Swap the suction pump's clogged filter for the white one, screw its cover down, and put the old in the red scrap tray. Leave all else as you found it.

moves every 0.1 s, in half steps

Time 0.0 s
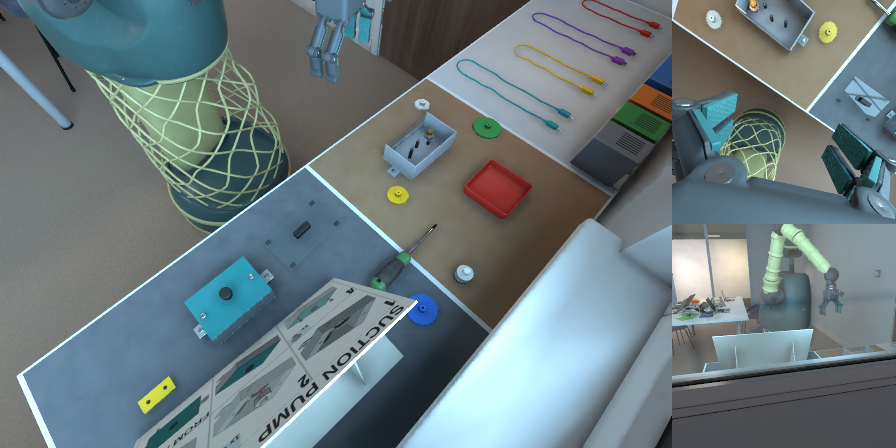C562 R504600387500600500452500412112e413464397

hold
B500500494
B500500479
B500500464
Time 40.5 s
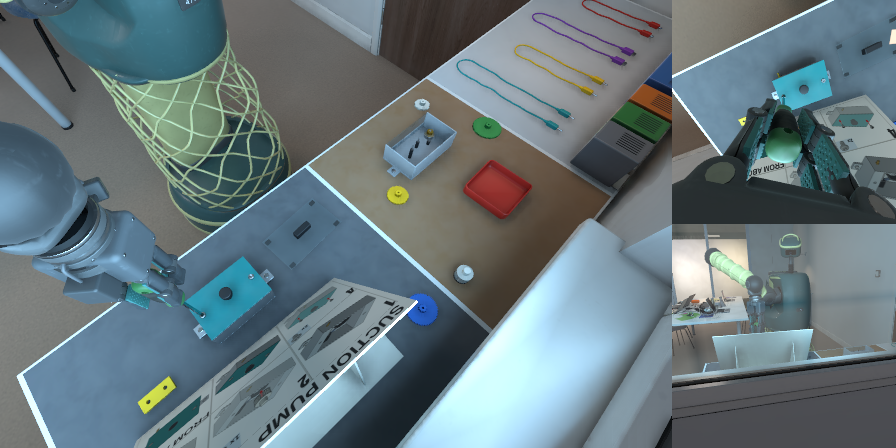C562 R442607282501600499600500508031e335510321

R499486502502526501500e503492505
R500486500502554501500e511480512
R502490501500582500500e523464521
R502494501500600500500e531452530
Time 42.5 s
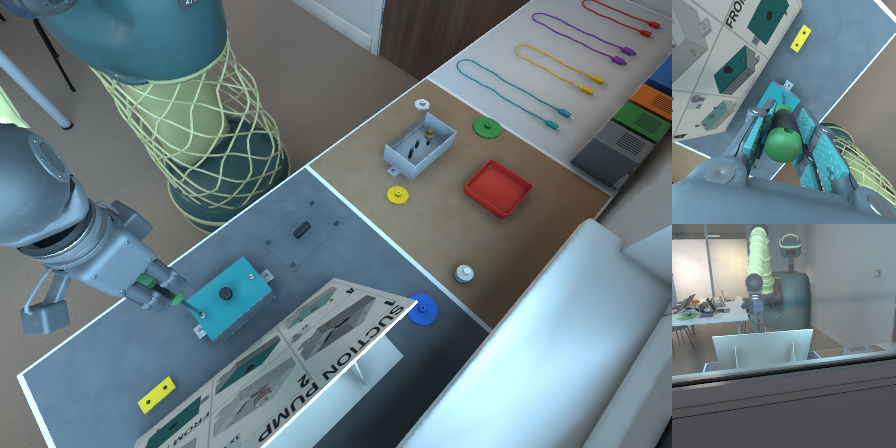C562 R442604281500600500420500560031e397474366

R499500502500612500500
R502500501500606500500
R502500501500584500500
R500498500498558499500
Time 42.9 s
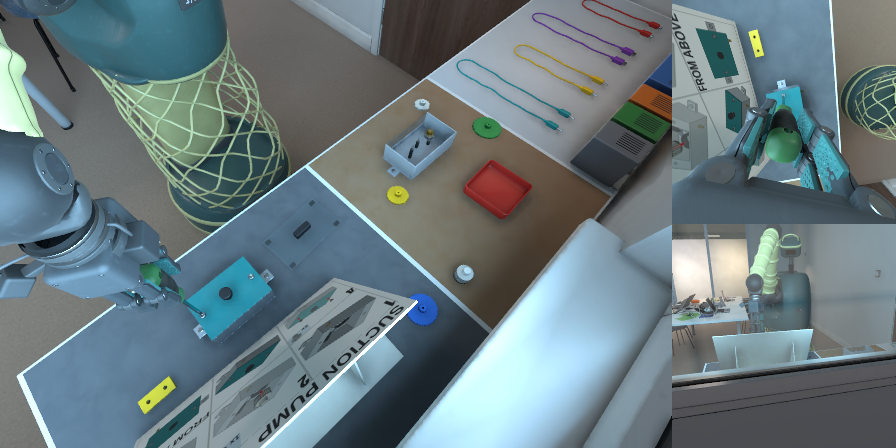C562 R442604281500600500483500599031e415477375

R498498501498532499500
hold
R500500500
hold
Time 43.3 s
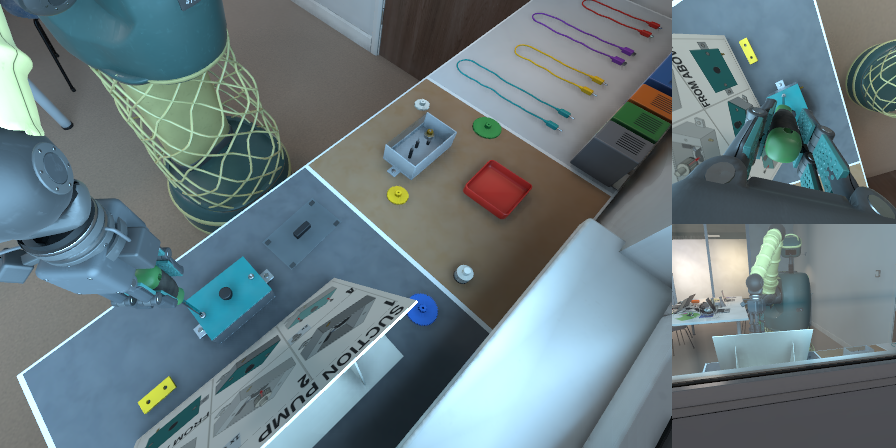C562 R442604281500600500497500600031e418477377

hold
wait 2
R499504502
R498508501
R498512501
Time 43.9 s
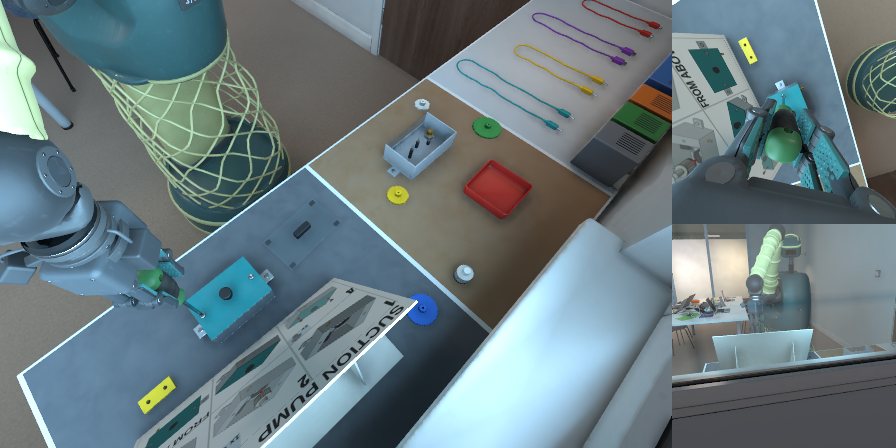C562 R442605281500600500497500600031e418478377

R499514502502496501500
R499510502502474501500
R500512500502446501500
R498510499502418501500
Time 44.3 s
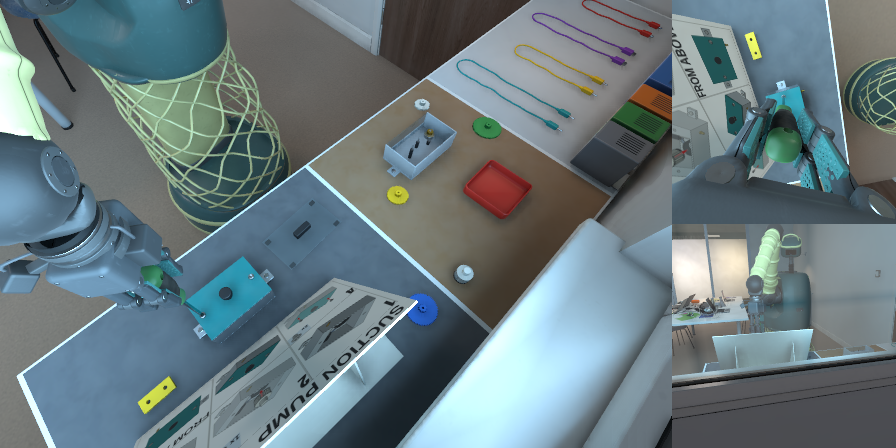C562 R442606282500600499477501597031e414477374

R498510499502398501500e418490451
R500510500502390501500e412492445
R500510500502390501500e412498443
R500510500502390501500e414504444
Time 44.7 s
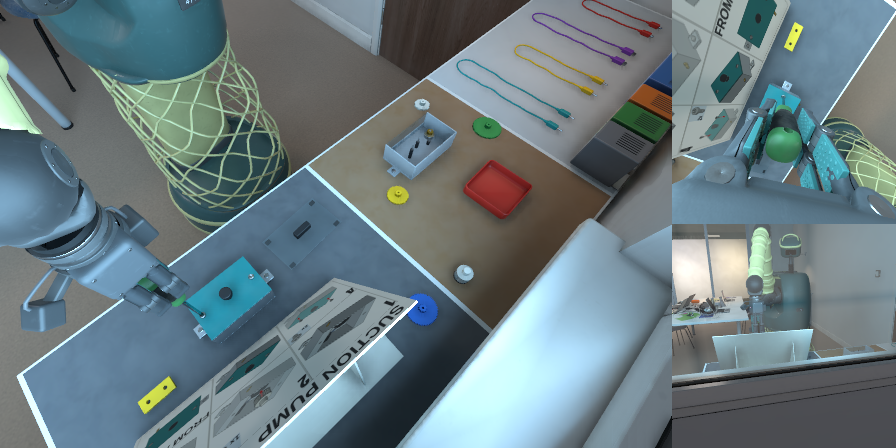C562 R442606281500600499415500553031e396474365

R500508500502390501500e414510444
R500508500502390499500
R500508500502390499500
R499508502501390498500
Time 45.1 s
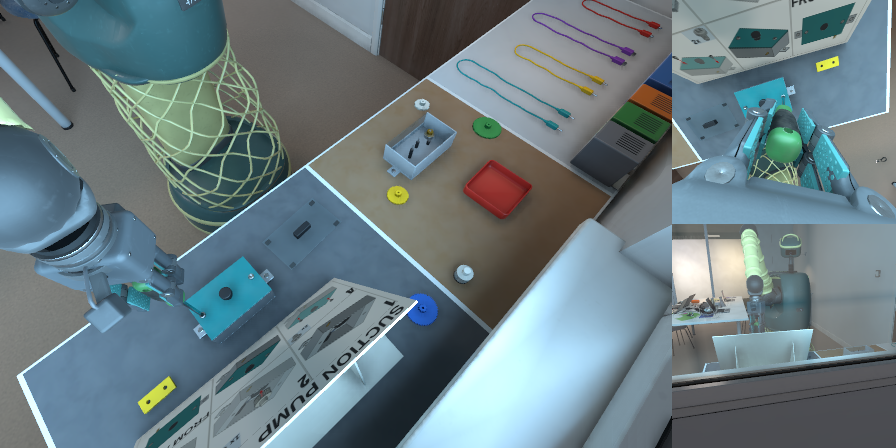C562 R442606281499600500404499474031e379477354

R501508502501390498500
R500506500502390499500e414540438
R500506500504390499500
R500506500502390499500
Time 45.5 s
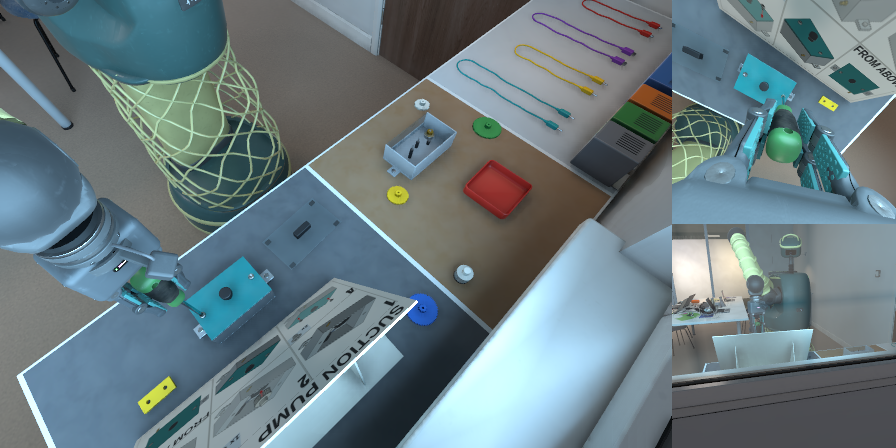C562 R442606281499600499454499411031e363483343

R499506502502390499500e423554442
R501506502502390499500
R500504500502390499500
R499504502504390499500e438562449
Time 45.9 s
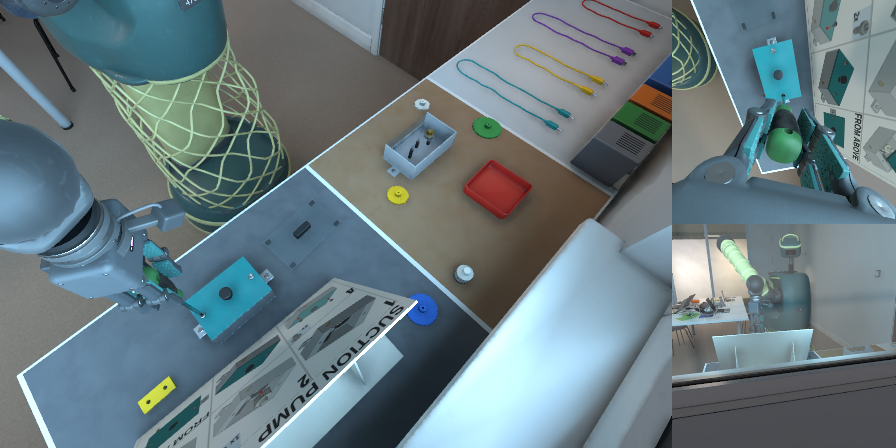C562 R442606281499600499533499406031e349493333

R501504502502390499500
R499504502502390499500
R499504502502390501500e457560461
R499504504502390501500
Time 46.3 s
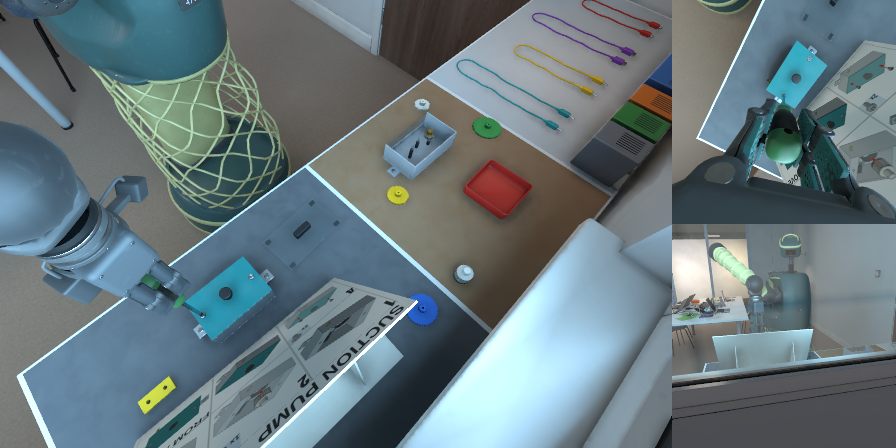C562 R442606281500600499592500460031e339504325

R499504504502398501500
R498504501502434501500
R499504502
hold
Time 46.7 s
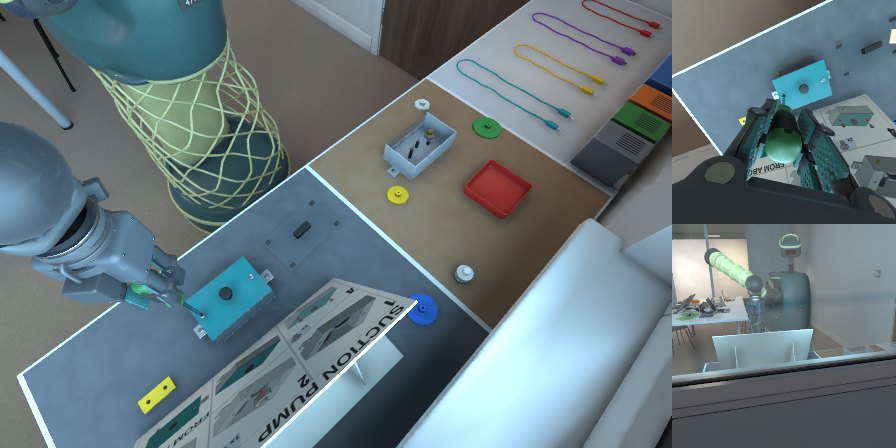C562 R442606281501600499600499508031e335511321

hold
R499496502
R498490501502504501500e496504499
R499486502502524501500
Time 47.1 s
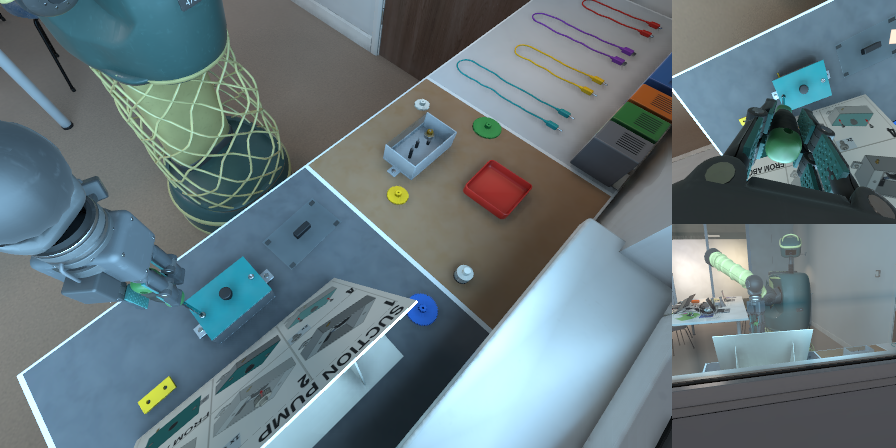C562 R442606282500600500600500507031e334511321

R502486501502550501500
R502490501500578500500
R501496502500596500500e528456527
R499498502500604500500
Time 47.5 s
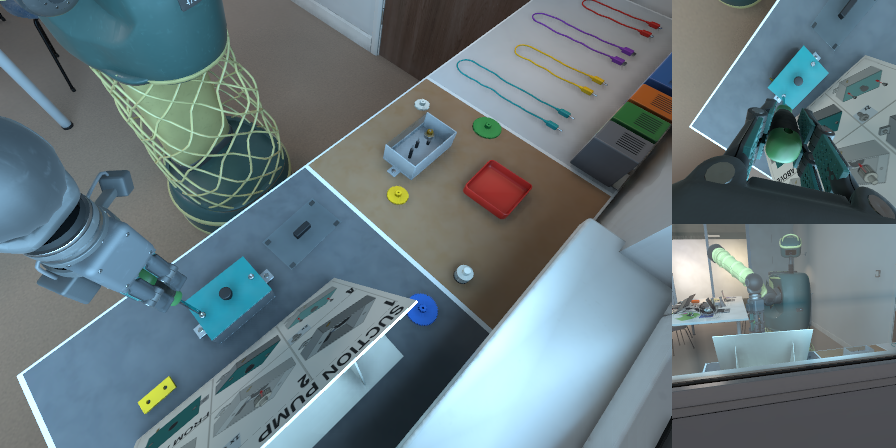C562 R442604282500600500589500455031e339504326

R500498500500606500500e539450532
R502498501500608500500
R501498502500608500500e547450539
R499498502500606500500
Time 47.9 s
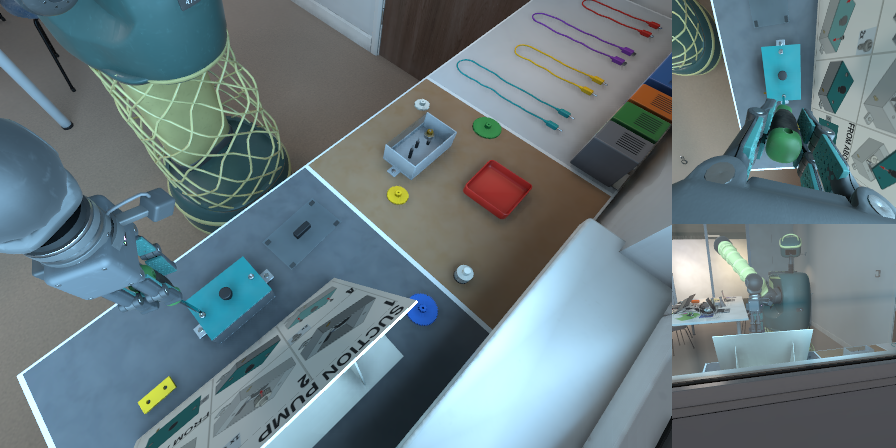C562 R442604281500600500529500404031e348493333

R500498500500606500500
R500498500500608500500e562454545
R501498502500608500500
R499500502500606500500
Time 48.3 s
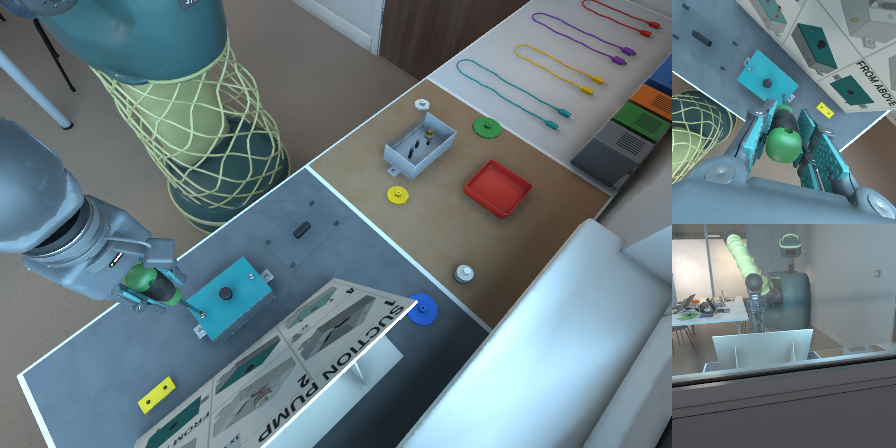C562 R442604281500600500450500413031e361482343

R499500502500606500500
R502498501500604500500e572472548
R502498501500596500500
R499498502500576500500
